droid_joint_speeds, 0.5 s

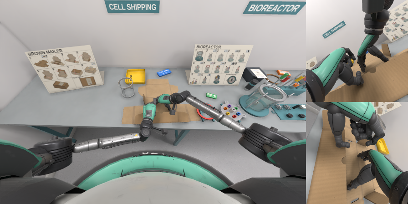R joints 31 31 -57 81 57 -41 -32, 465 -69 14, 10 -3 -99, 46 89 2, 96, tips 14 -12 123, 21 107 124, 2 111 125, -13 107 122, -28 104 102. L joints 25 26 -83 90 -63 -60 116, 434 -15 64, 67 -21 -71, -72 4 -69, 26, tips 17 -19 106, 16 -77 108, 6 -44 74, -10 -40 66, -21 -40 59. Torso joints 372. Base. Head 0 54. Camera 75 0 639, 57 0 -82, 0 -100 0

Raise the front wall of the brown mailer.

[-0.01, 0.01, 0.00, 0.02, 0.01, 0.01, 0.00, 0.05, 0.002, 0.000, 0.001, 0.000, 0.000, 0.000, 0.002, -0.008, 0.001, 0.000, 0.000, 0.000, 0.000, 0.000, 0.000, 0.02, 0.16, 0.07, 0.47, 0.53, -0.05, -0.56, 0.69, 0.000, 0.003, 0.002, 0.000, 0.000, 0.000, 0.000, 0.000, 0.000, 0.000, 0.000, 0.000, 0.000, 0.000, 0.000, 0.001, 0.001, 0.000, 0.000, 0.00, 0.00]
